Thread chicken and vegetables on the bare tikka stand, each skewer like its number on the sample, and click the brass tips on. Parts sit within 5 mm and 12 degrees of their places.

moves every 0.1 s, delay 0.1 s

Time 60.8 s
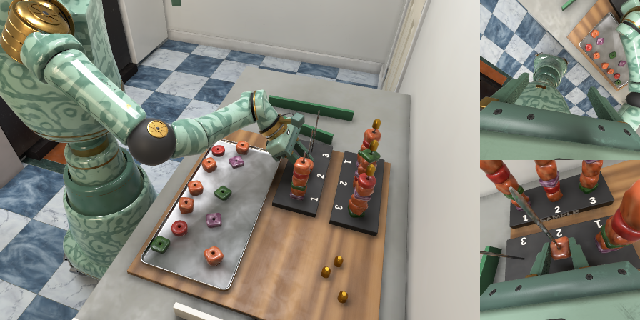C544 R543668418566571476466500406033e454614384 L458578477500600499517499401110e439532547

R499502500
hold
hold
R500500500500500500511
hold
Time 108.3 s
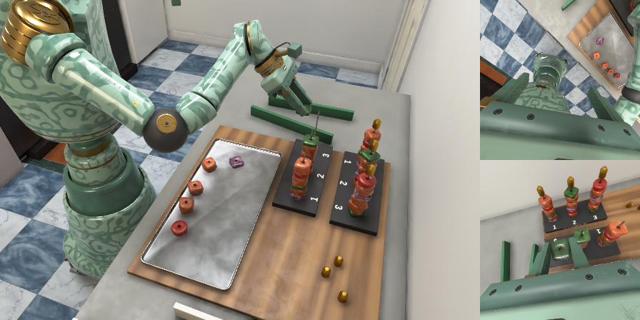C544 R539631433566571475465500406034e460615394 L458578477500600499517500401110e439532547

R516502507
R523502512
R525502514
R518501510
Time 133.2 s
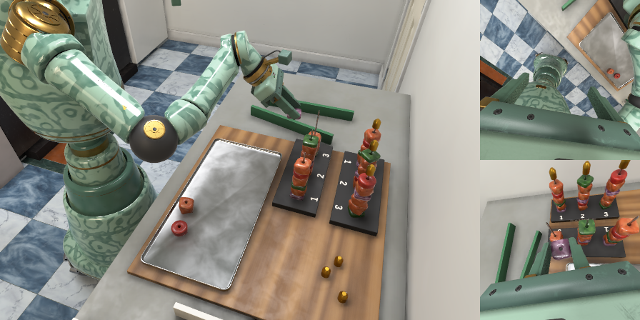C544 R536634436569571488482500402034e456612384 L458578477500600499517500401110e439532547

R535491506500512499500
R529495504500509499500
R517498502499506499500
hold
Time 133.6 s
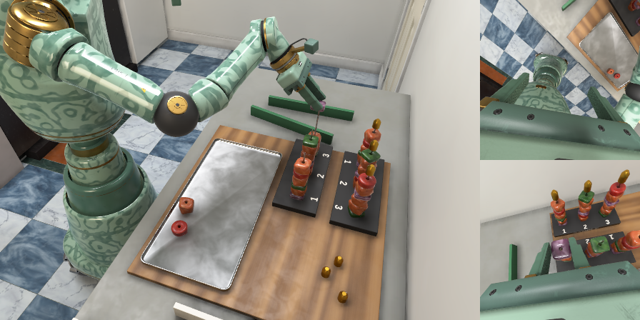C544 R550631439566571476466500406034e465609399 L458578477500600499517500401110e439532547

R500500499500500499500
hold
hold
R499502500
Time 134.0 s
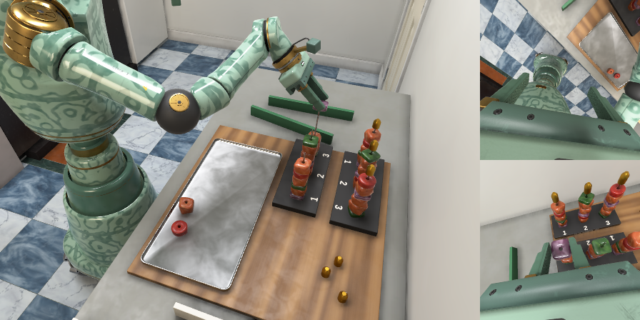C544 R551631438567570475465500406034e466609401 L458578477500600499517500401110e439532547

R499505500
R499508500
R499511500
R499514500
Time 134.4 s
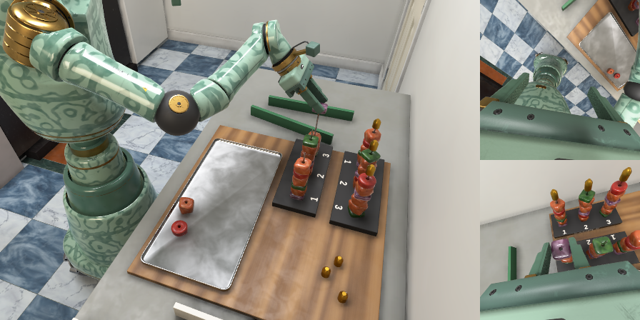C544 R551633438567570476465500406034e465609401 L458578477500600499517499401110e439532547

R499518500
R499525500
R499531500
R499532501
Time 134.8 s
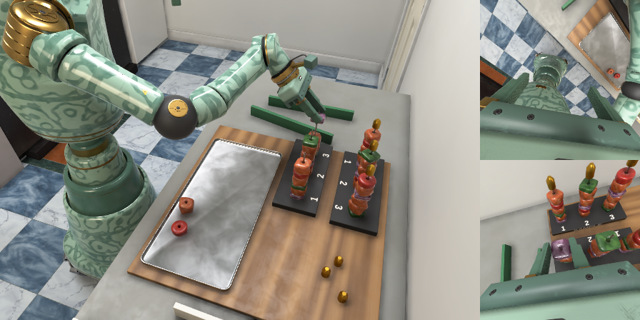C544 R550642438567570475465500406034e464612401 L458578477500600499517499401110e439532547

R500526501
R499520500
R499513500
R499507500
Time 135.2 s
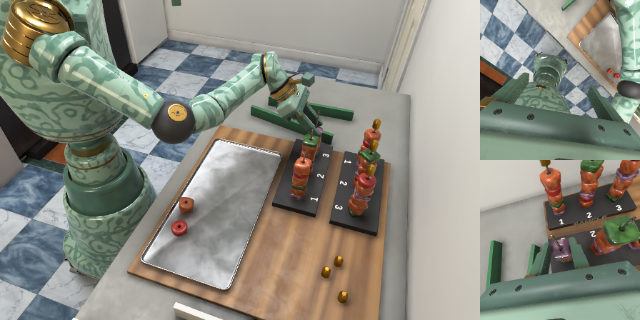C544 R550653439567570475465500406034e462616402 L458578477500600499517499401110e439532547

hold
hold
R500501500500500501512
hold
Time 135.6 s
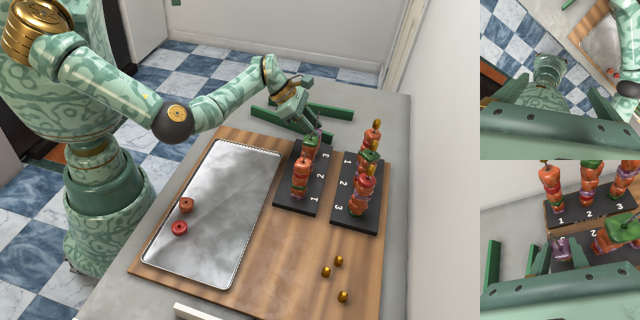C544 R550654439567570475465500406037e462616402 L458578477500600499517499401110e439532547

R500499500
hold
R493499500
R481499502
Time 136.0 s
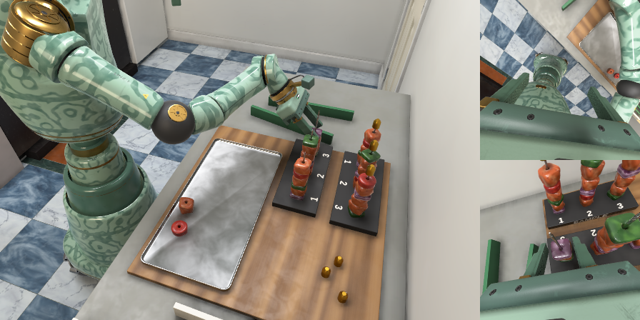C544 R550654439566571475465500406046e462616402 L458578477500600499517499401110e439532547

R469500500500498500500
R461500495500496500500
R456502488500494500500
R453503482500493500500
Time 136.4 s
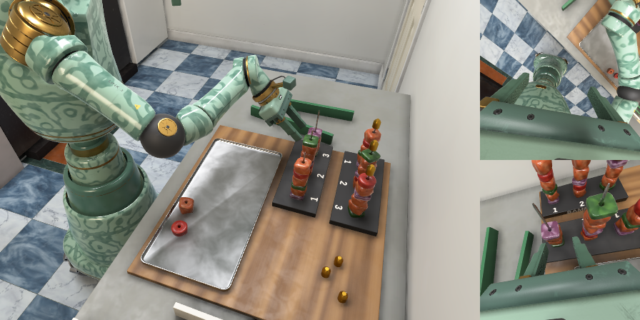C544 R537654438567571478469500405046e457620395 L458578477499600499517499401110e439532547

R453504477500493500500
R454504475500494500500
R455504473500494500500
R456505472500493500500
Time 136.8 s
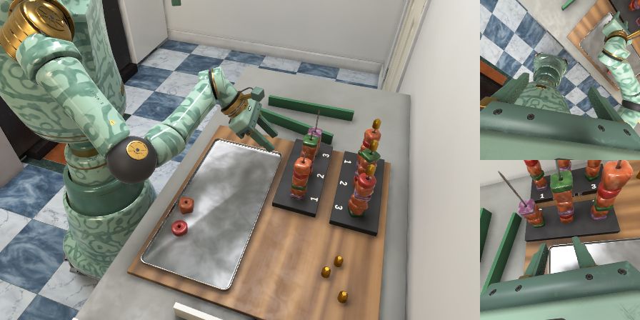C544 R518656429570570485479500402046e445620377 L458578477499600499517499401110e439532547

R457505471500493501503
R457505470500493501500
R457506469500493500500
R458506468500493500500
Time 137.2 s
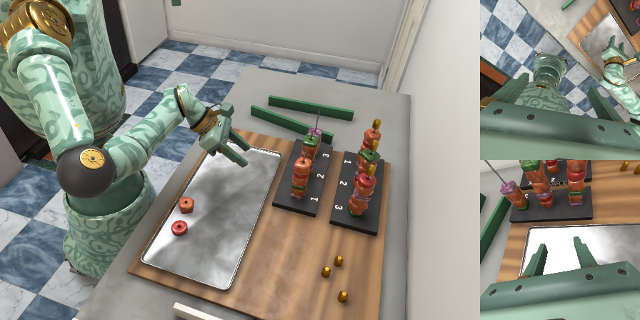C544 R500658417570570492488500401049e431610360 L458578477499600499517499401110e439532547

R458506468499493500500
R459506468500493501500
R460506468500493501500
R461505468500493500500
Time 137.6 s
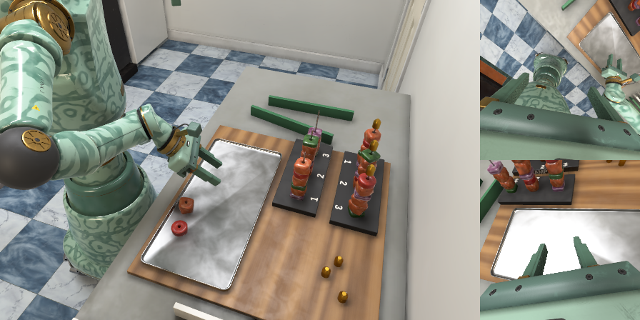C544 R483661404571571499499500400049e418591348 L458578477499600499517499401110e439532547

R464505470500493500500
R469505474500494501500
R478504481500496501500
R490502491
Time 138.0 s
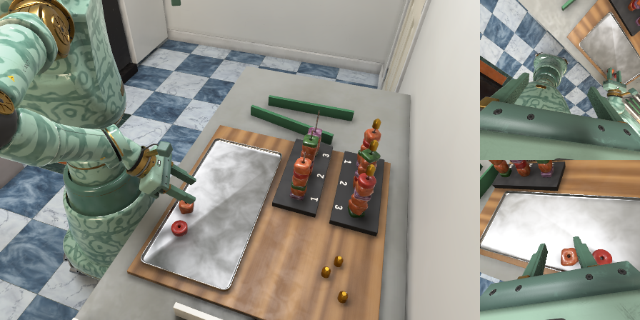C544 R468663392570571506508500400049e411571346 L458578477500600499517499401110e439532547

hold
hold
hold
R500510499499499499500
R500519499499498499500
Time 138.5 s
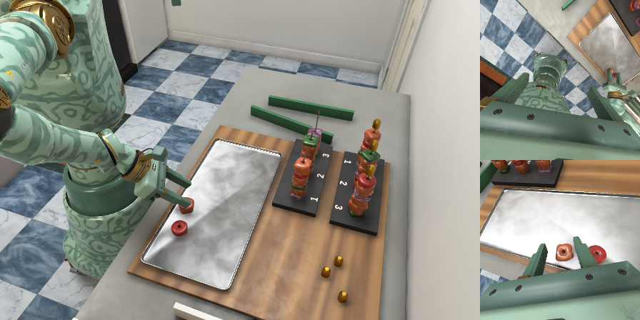C544 R467663391570571506508500400049e411569346 L458578477500600499517499401110e439532547

R500522499500498500500
R500517499
R499510500
hold
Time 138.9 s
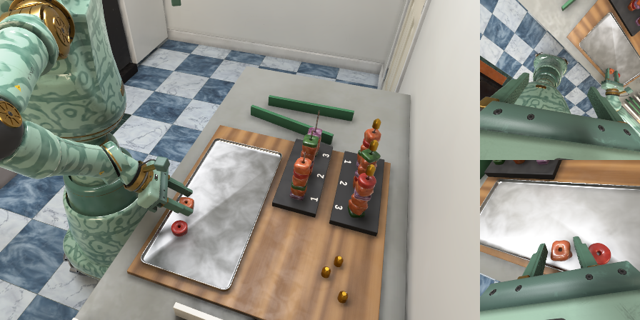C544 R468671391570571508511500401049e412576345 L458578477500600499517500401110e439532547

hold
R500499500500500500482
hold
hold
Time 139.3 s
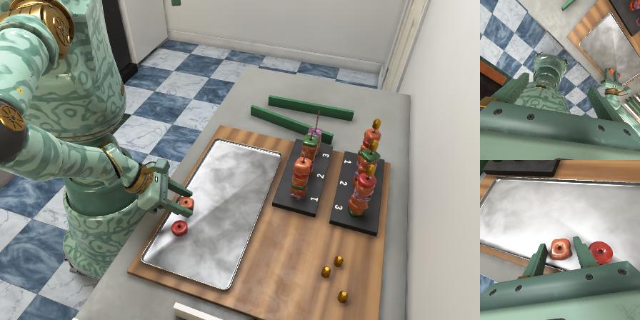C544 R467672391570571508511500401045e412577345 L458578477500600499517499401110e439532547

hold
hold
hold
R505490503
R511480507500501500500
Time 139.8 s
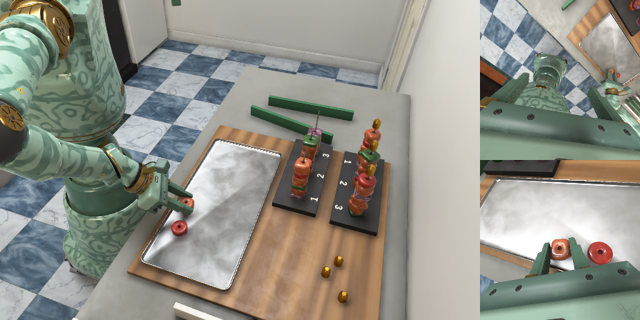C544 R467672391570571508511500401034e412576345 L458578477500600499517499401110e439532547

R521474513500502500500
R529473518500504500500
R535474521500505500500
R538475522500505499500
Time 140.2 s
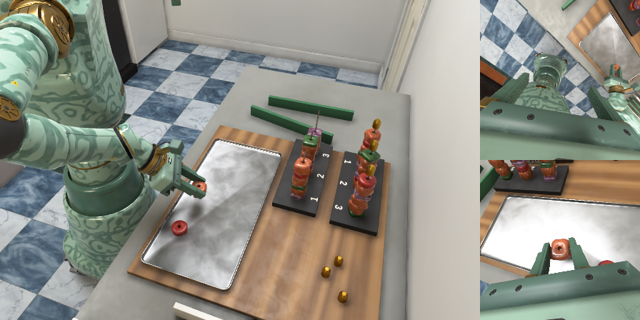C544 R477661396570571505506500400034e412575345 L458578477500600499517500401110e439532547

R539476524500505499500
R539478524500505500500
R540478524500505500500
R540479524500505500500e530537518
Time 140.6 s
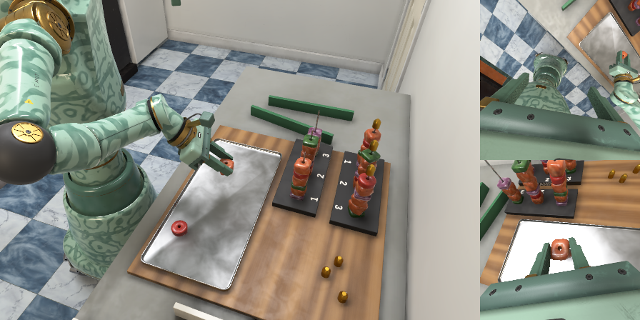C544 R494652406571571499499500400034e418588347 L458578477500600499517500401110e439532547

R540480524500505500500
R540480524500505500500
R540480525500506499500
R541481525500506499500
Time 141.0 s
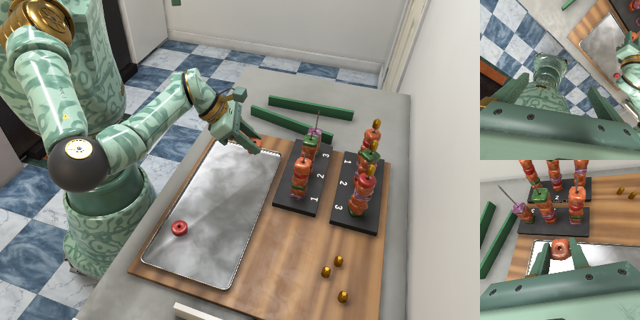C544 R511644416570571494492500400034e432603356 L458578477500600499517500401110e439532547

R541482525500505499500
R541482525500505500500
R541483524500505500500
R541484525500505499500
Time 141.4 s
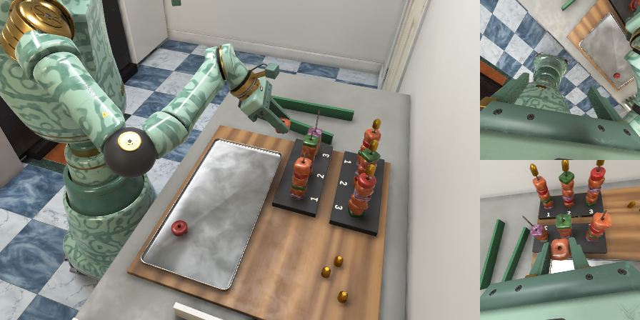C544 R529636426569571489485500401034e447610372 L458578477500600499517500401110e439532547

R540486524500505499500
R538488523500505499500
R533492519500504499500
R526495515500503499500
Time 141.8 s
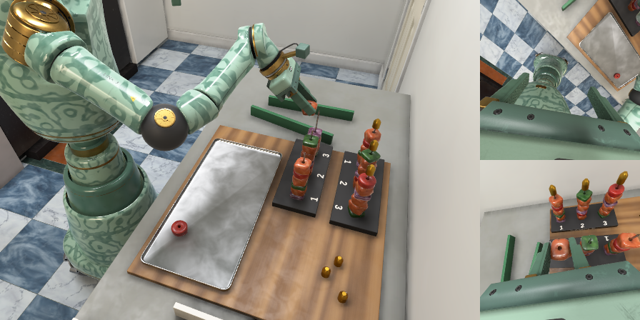C544 R545631436569571484478499402034e460610390 L458578477500600499517500401110e439532547

R515498508500502499500
hold
hold
hold
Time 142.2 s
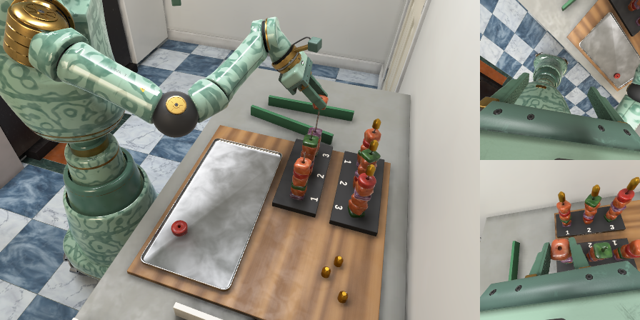C544 R551630439568571482476499403034e465608398 L458578477500600499517500401110e439532547

hold
hold
R501502500
R501505499
R501509499
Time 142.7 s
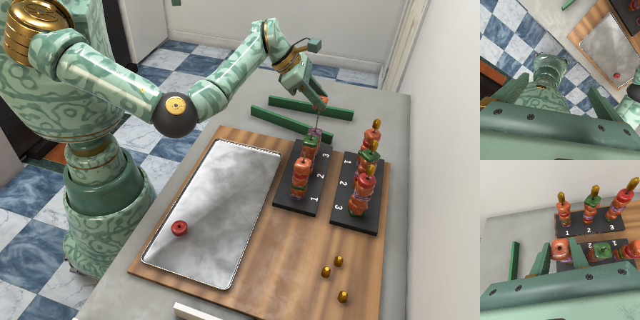C544 R551630439569570482476500403034e465608398 L458578477500600499517499401110e439532547

R500511499
R499514500
R499517500
R500525500
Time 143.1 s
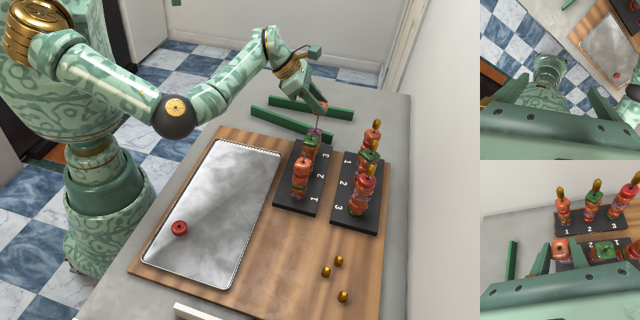C544 R551635438569570482476499403034e464610397 L458578477500600499517499401110e439532547

R499530500
R499526500
R499516500
R499511500
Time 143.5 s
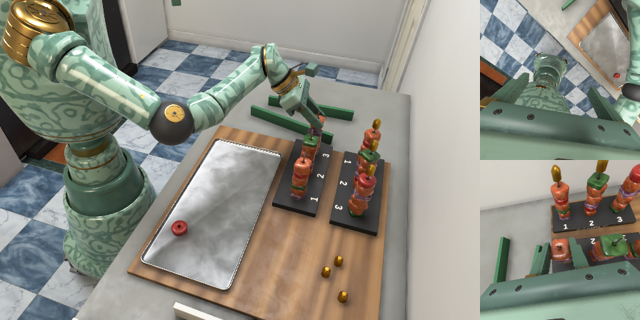C544 R551646438569570482476499403033e462614398 L458578477500600499517499401110e439532547

R499510501
hold
R500502500
hold
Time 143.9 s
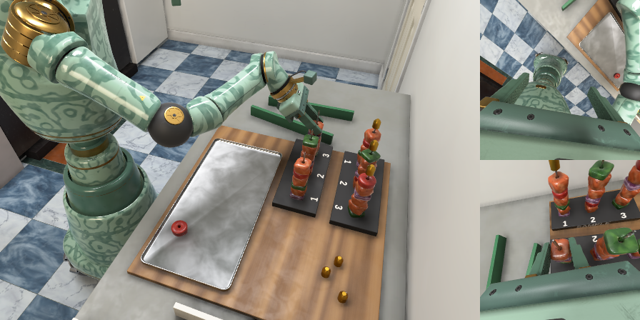C544 R551650439569570482476499403033e461615398 L458578477500600499517499401110e439532547

hold
R499499500501500500511
hold
hold
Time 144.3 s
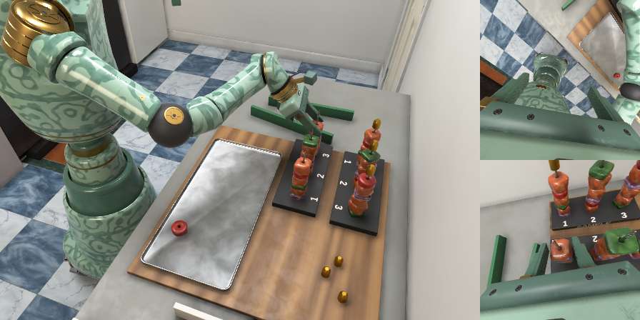C544 R551650438569571483476500403044e461615398 L458578477500600499517499401110e439532547

hold
R498500500
R487500502
R473500503500499500500
R461500501500498500500
R454501496500496500500
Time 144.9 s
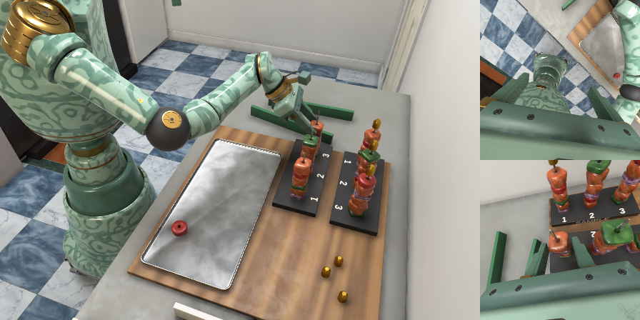C544 R546650439569571483476500403044e459617395 L458578477499600499517499401110e439532547

R451502489500495500500
R450504483500494500500
R452505477500494500500
R454506472500494501500
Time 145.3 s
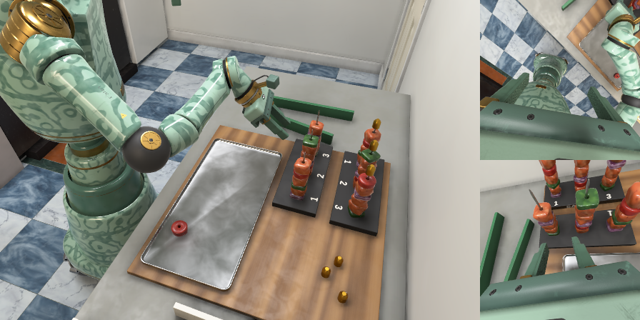C544 R526651436570570488483500401044e450619381 L458578477499600499517499401110e439532547

R456507468500494501500
R458507466499494500506
R460508463499494500500
R461508462500494500500
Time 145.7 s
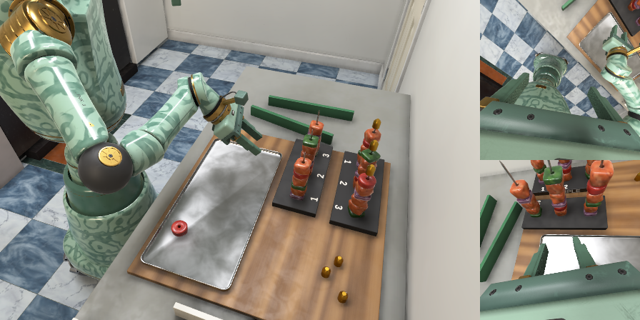C544 R508654424571570494492500400050e435612363 L458578477499600499517499401110e439532547

R462508461500494501500
R464508460500494501500
R465509459500494500500
R466509459500494500500
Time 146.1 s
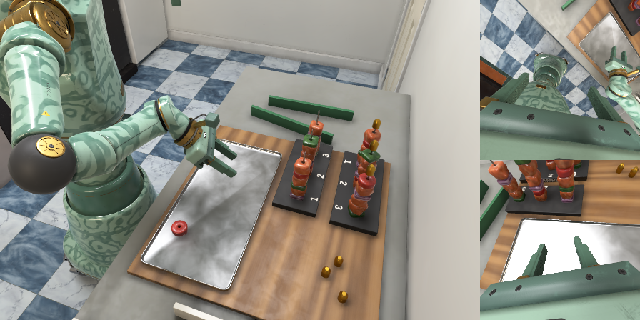C544 R492658408571570500500500400050e420593349 L458578477499600499517499401110e439532547

R467509459500494500500
R467508458500494500500
R467508459500494501500
R468507461500494501500
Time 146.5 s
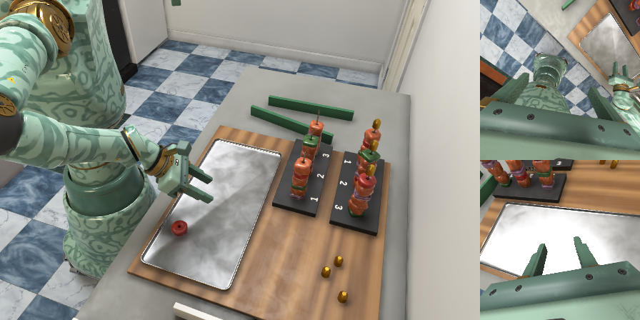C544 R478661390571570506509500400050e411571346 L458578477499600499517499401110e439532547

R471505466500495500500e482479501
R475503473500496500500
R484502485499497500500
R494501494
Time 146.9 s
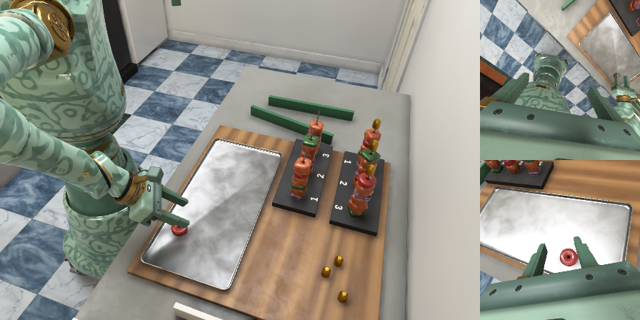C544 R466664376570570511515501401050e404561346 L458578477499600499517499401110e439532547

hold
hold
R500499501
hold
hold
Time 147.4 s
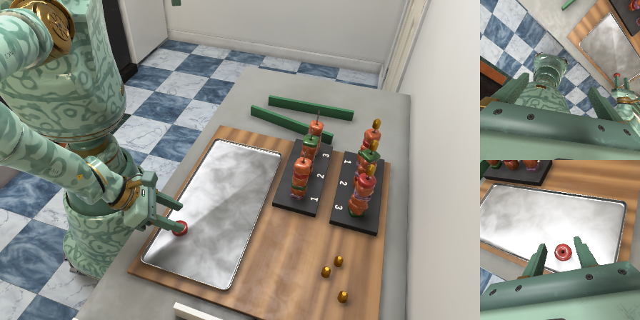C544 R464664375570571512517500401050e404560346 L458578477500600499517499401110e439532547

R500499501
hold
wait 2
R499510500
R499520500
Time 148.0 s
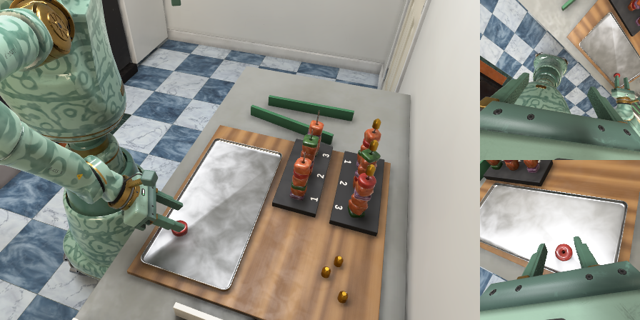C544 R464664375570571512517500401050e404560346 L458578477500600499517499401110e439532547

R500522500
R500518500
R499510500
hold
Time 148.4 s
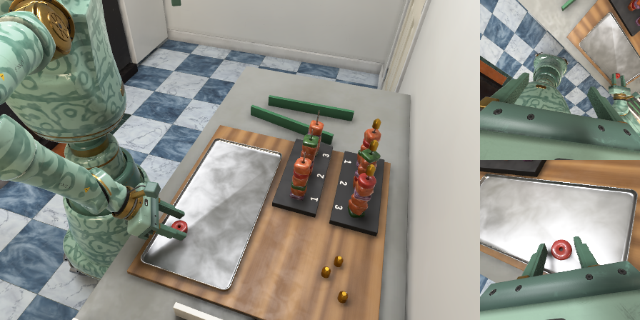C544 R464672375570571512517500401050e406568345 L458578477500600499517499401110e439532547

hold
R500499500500500500484
hold
hold
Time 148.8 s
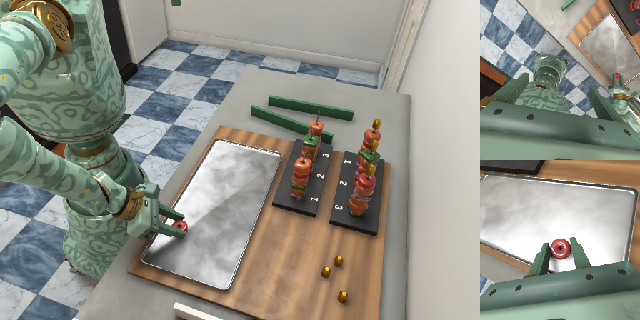C544 R464673375570571512517500401037e407568345 L458578477500600499517499401110e439532547

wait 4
R499500500
R499500499
hold
hold
R500500500
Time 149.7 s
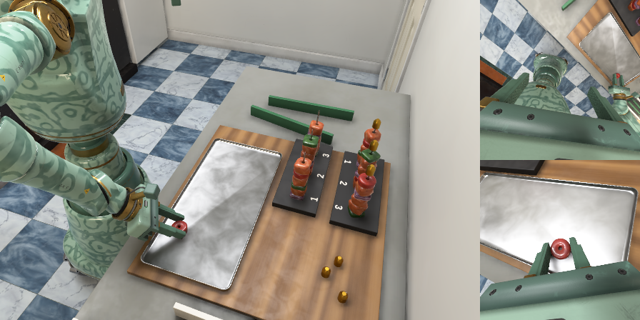C544 R464673375570571512517500401036e407568345 L458578477500600499517499401110e439532547

hold
R501498501
R506489505
R513479510
R522474518500501500500
R531473524
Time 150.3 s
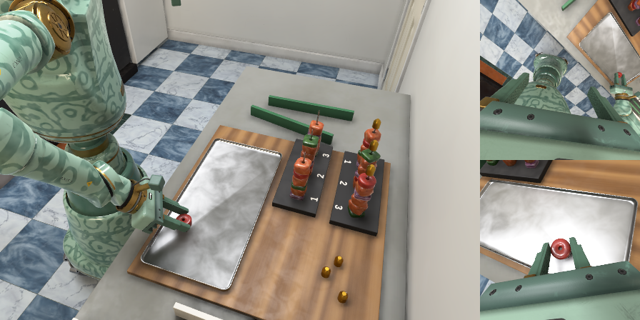C544 R468667377570571511517500401036e406566345 L458578477500600499517500401110e439532547

R537474528500501500500
R540475530500501499500
R540477532500502499500
R540477532
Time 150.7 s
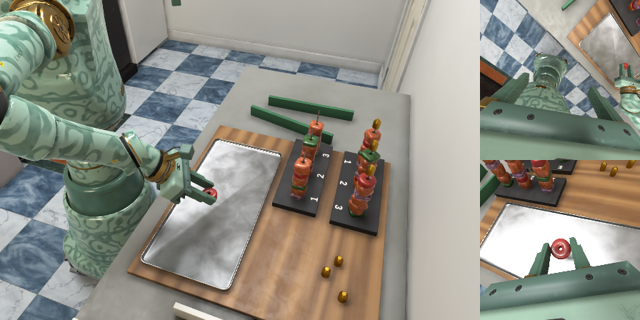C544 R484657389570570510515499401036e410566346 L458578477500600499517500401110e439532547

R541478532501502500500
R542478531501502500500
R542479531500502500500
R541480532
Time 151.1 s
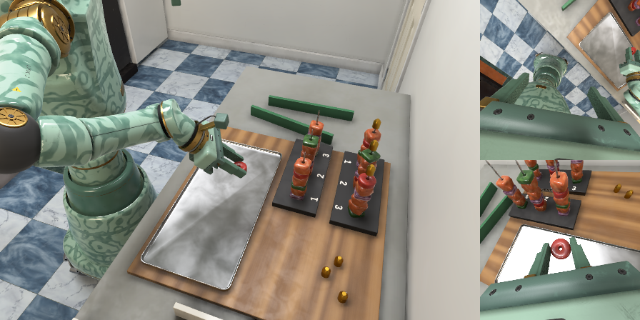C544 R501648402570571509512500401036e416581346 L458578477500600499517500401110e439532547

R541481533500501499500e533554525
R542481533500502499500
R542481533
R542482534500501500500
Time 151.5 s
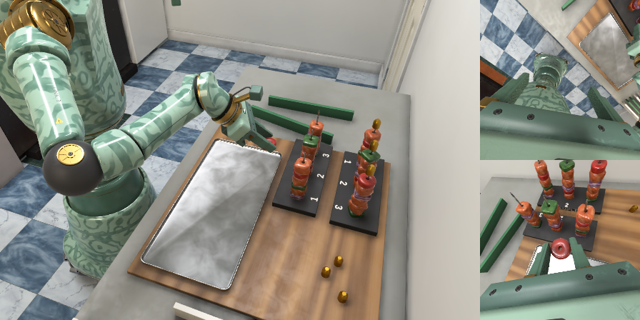C544 R519641415570571507510500401036e429604356 L458578477500600499517500401110e439532547

R541483533500502500500
R541485533
R541486532500502499500
R540488530500502499500
